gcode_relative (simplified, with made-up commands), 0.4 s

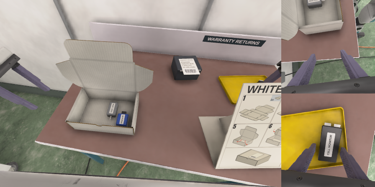R 540 -581 35, 5 -1 -100, -22 -98 0, 70. L 388 384 119, -1 -34 -94, -100 5 0, 70. Head 3 53. Camera 144 3 493, 60 3 -80, 5 -100 0

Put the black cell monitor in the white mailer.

T1 G91 G1 X0.1 Y-0.2 Z-12.9 A0.0 B0.0 C0.0 S29.6
